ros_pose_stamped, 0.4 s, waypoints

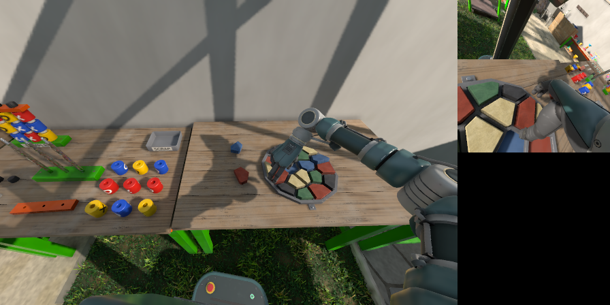R 505 -143 46, 0 0 -100, -73 68 0, 81, tips 15 -1 125, 24 95 126, 6 95 125, -10 41 63, -21 40 56. Base. Camera 132 8 551, 66 10 -74, 15 -99 0
pose: {position: {x: 0.5046, y: -0.1431, z: 0.0465}, orientation: {x: 0.397, y: -0.918, z: 0.000, w: 0.001}}
gripper: {position: 0.0810}
thumb: {thumb_x: 0.0151, thumb_y: -0.0012, thumb_z: 0.1245}
index: {index_x: 0.0239, index_y: 0.0948, index_z: 0.1256}
middle: {middle_x: 0.0060, middle_y: 0.0948, middle_z: 0.1250}
ring: {ring_x: -0.0098, ring_y: 0.0408, ring_z: 0.0627}
little: {little_x: -0.0214, little_y: 0.0398, little_z: 0.0556}
base: {forward: 0.0000, left: 0.0000, turn_left: 0.000}

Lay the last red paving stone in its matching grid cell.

pose: {position: {x: 0.5022, y: -0.1168, z: 0.0674}, orientation: {x: 0.260, y: -0.966, z: -0.001, w: 0.002}}
gripper: {position: 0.0812}
thumb: {thumb_x: 0.0152, thumb_y: -0.0007, thumb_z: 0.1246}
index: {index_x: 0.0238, index_y: 0.0946, index_z: 0.1255}
middle: {middle_x: 0.0060, middle_y: 0.0950, middle_z: 0.1250}
ring: {ring_x: -0.0098, ring_y: 0.0405, ring_z: 0.0651}
little: {little_x: -0.0215, little_y: 0.0398, little_z: 0.0584}
base: {forward: -0.0001, left: 0.0000, turn_left: 0.000}
